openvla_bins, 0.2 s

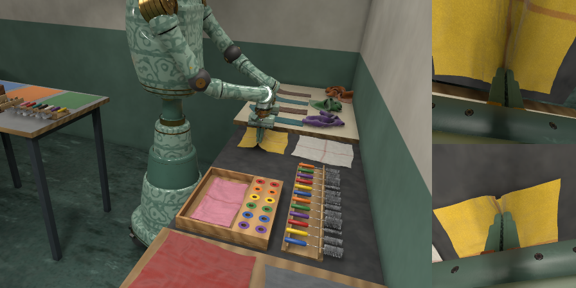R 197 -19 1469, -5 90 43, -95 -17 25, 2. L 249 -88 1628, -5 90 43, -95 -17 25, 2. Base. Camera 646, 5 -90 -43

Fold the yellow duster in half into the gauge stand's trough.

128 117 123 128 128 128 2 129 118 122 128 128 128 3 128 128 128
